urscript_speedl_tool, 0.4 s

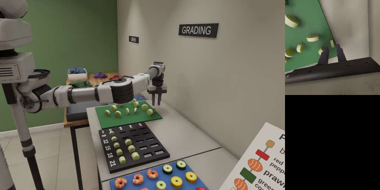R 97 422 961, 0 100 0, 97 0 23, 25. Base. Camera 492, 1 36 93, 100 -3 0

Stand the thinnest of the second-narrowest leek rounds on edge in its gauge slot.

speedl(in_tool([-0.001, -0.002, 0.057, 0.00, 0.00, 0.00]), a=5)
rq_move(198)
set_base([0.000, 0.000, 0.000])
